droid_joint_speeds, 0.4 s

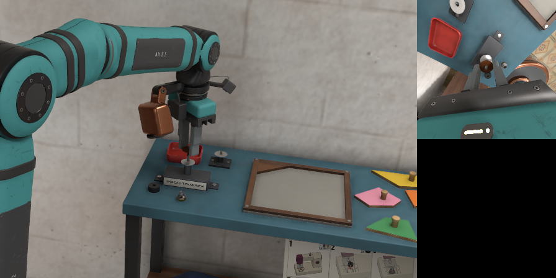R joints 39 3 102 0 75 -157, 539 -391 93, 0 0 -100, -89 -46 0, 28. Camera -778 -137 787, 87 -20 -45, -18 -98 7

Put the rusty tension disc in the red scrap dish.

[-0.05, 0.07, -0.16, 0.00, 0.09, 0.06, 0.99]
